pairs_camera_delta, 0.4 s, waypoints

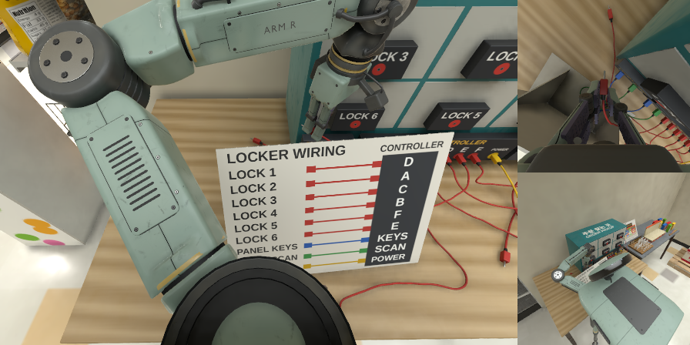R 123 -96 503, -10 51 86, 72 -55 42, 12. Base. Head 0 53. Camera 561, 0 -60 -80

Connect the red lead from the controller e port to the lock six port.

position x=+12 y=-10 z=-14 rotation rx=-0.5 ry=+5.1 rz=+6.2 grip=-12 | base forward=+0 left=+0 turn_left=+0.0
